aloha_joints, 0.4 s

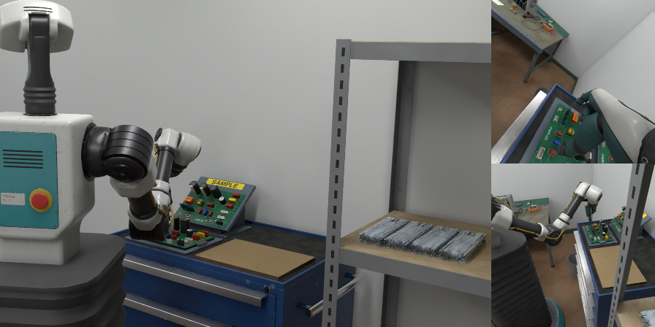R joints 43 -2 90 32 -106 -42, 573 -120 119, 3 2 -100, 52 86 4, 54, tips 15 -1 125, 15 94 126, 6 43 74, -10 40 66, -22 39 60. Torso joints 452. Base. Camera -1264 -537 590, 98 8 -18, 8 -100 3
[0.754, -0.037, 1.570, 0.550, -1.859, -0.728, 0.57, 0.015, -0.001, 0.125, 0.015, 0.094, 0.126, 0.006, 0.043, 0.074, -0.010, 0.040, 0.066, -0.022, 0.039, 0.060, 0.452, 0.000, 0.000, 0.000]

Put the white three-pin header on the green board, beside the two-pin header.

[0.662, 0.252, 1.810, 0.883, -1.945, -0.588, 0.56, 0.015, -0.001, 0.125, 0.015, 0.094, 0.125, 0.006, 0.043, 0.074, -0.010, 0.041, 0.065, -0.021, 0.040, 0.060, 0.452, 0.000, 0.000, 0.000]
